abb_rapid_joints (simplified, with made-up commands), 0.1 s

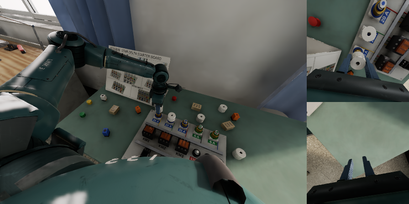R joints 112 102 -113 121 -94 91 -49, 300 -449 171, 0 1 -100, 94 -35 0, 29. L joints 94 38 -114 99 90 -68 161, 464 169 90, 1 -1 -100, -98 -19 0, 39. Torso joints 421. Base. Head 25 47. Camera 102 34 549, 62 29 -73, 42 -91 0
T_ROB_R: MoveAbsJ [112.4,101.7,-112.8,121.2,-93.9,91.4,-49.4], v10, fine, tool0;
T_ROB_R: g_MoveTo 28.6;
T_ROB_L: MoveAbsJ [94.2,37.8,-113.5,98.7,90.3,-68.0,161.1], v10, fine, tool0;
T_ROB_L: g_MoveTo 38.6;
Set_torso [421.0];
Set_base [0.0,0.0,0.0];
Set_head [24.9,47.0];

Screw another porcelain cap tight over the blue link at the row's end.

T_ROB_L: MoveAbsJ [93.4,37.7,-113.8,98.4,89.7,-67.4,161.0], v40, fine, tool0;
T_ROB_L: g_MoveTo 28.7;
Set_base [0.0,0.1,0.0];
